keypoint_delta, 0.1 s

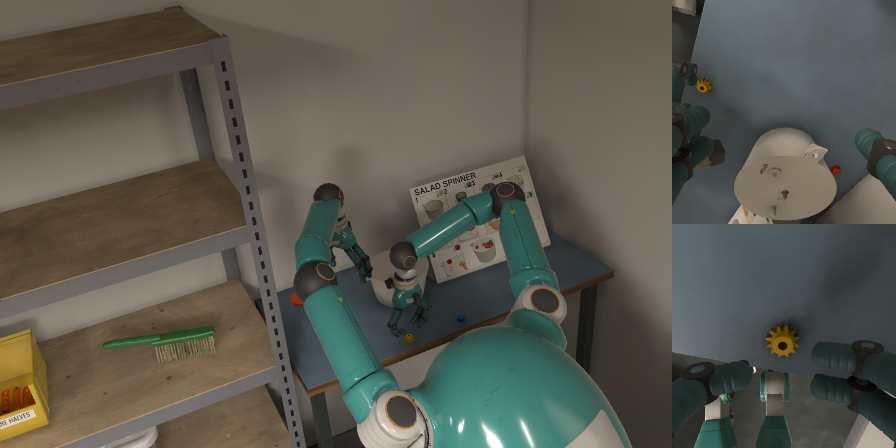R 72 1130 1428, 1 100 0, 78 0 62, 36, tips 0 -28 131, 12 25 131, -12 24 130. L -74 954 1484, 11 99 13, -74 0 67, 100, tips 0 59 145, 12 -58 147, -12 -58 147. Base. Camera 1170, -5 48 88, 99 11 0

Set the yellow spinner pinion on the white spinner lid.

R500500500503499504496499498t500503499i500499500m500499500 L500500500496501503503501496t500500500i500500500m500500500 B500500500
